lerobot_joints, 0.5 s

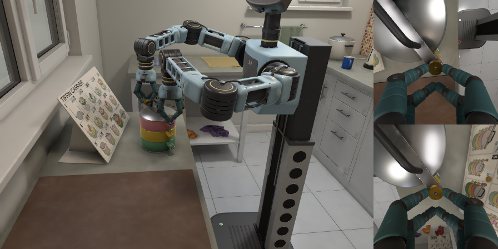R joints 108 22 -106 79 108 -84 58, 528 -87 173, 0 0 -100, 100 -8 0, 19, tips 18 -17 131, 19 18 132, -19 5 127, -19 -6 127. L joints 90 39 -82 110 -87 98 -114, 429 112 174, 0 0 -100, -100 8 0, 18, tips 18 17 130, 19 -18 131, -19 -5 127, -19 5 127. Torso joints 708. Base. Camera 441 1114 636, -7 -90 -44, -100 6 2
{"right_j1.pos": 107.6, "right_j2.pos": 22.3, "right_j3.pos": -106.5, "right_j4.pos": 79.3, "right_j5.pos": 107.7, "right_j6.pos": -84.0, "right_j7.pos": 58.0, "right_grip.pos": 17, "right_thumb_x.pos": 18.2, "right_thumb_y.pos": -17.0, "right_thumb_z.pos": 131.3, "right_index_x.pos": 18.6, "right_index_y.pos": 17.9, "right_index_z.pos": 131.5, "right_middle_x.pos": -18.6, "right_middle_y.pos": 4.8, "right_middle_z.pos": 127.0, "right_ring_x.pos": -18.6, "right_ring_y.pos": -5.6, "right_ring_z.pos": 127.0, "left_j1.pos": 90.4, "left_j2.pos": 39.0, "left_j3.pos": -81.8, "left_j4.pos": 109.7, "left_j5.pos": -87.2, "left_j6.pos": 97.8, "left_j7.pos": -113.6, "left_grip.pos": 16, "left_thumb_x.pos": 18.3, "left_thumb_y.pos": 16.5, "left_thumb_z.pos": 130.2, "left_index_x.pos": 18.6, "left_index_y.pos": -18.0, "left_index_z.pos": 130.7, "left_middle_x.pos": -18.6, "left_middle_y.pos": -4.9, "left_middle_z.pos": 127.0, "left_ring_x.pos": -18.6, "left_ring_y.pos": 4.9, "left_ring_z.pos": 127.0, "t1.pos": 708.5, "forward.pos": 0.0, "left.pos": 0.0, "turn_left.pos": 0.0}

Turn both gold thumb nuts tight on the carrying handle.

{"right_j1.pos": 108.0, "right_j2.pos": 22.6, "right_j3.pos": -106.9, "right_j4.pos": 80.2, "right_j5.pos": 108.0, "right_j6.pos": -83.5, "right_j7.pos": 69.2, "right_grip.pos": 3, "right_thumb_x.pos": 18.7, "right_thumb_y.pos": 7.0, "right_thumb_z.pos": 120.2, "right_index_x.pos": 18.6, "right_index_y.pos": -17.7, "right_index_z.pos": 112.5, "right_middle_x.pos": -18.6, "right_middle_y.pos": -13.2, "right_middle_z.pos": 116.0, "right_ring_x.pos": -18.6, "right_ring_y.pos": 12.5, "right_ring_z.pos": 116.0, "left_j1.pos": 90.2, "left_j2.pos": 38.4, "left_j3.pos": -81.6, "left_j4.pos": 108.6, "left_j5.pos": -87.4, "left_j6.pos": 98.0, "left_j7.pos": -124.9, "left_grip.pos": 3, "left_thumb_x.pos": 18.8, "left_thumb_y.pos": -9.3, "left_thumb_z.pos": 116.8, "left_index_x.pos": 18.6, "left_index_y.pos": 20.9, "left_index_z.pos": 106.2, "left_middle_x.pos": -18.6, "left_middle_y.pos": 20.1, "left_middle_z.pos": 109.1, "left_ring_x.pos": -18.6, "left_ring_y.pos": -20.1, "left_ring_z.pos": 109.1, "t1.pos": 708.8, "forward.pos": 0.0, "left.pos": 0.0, "turn_left.pos": 0.0}
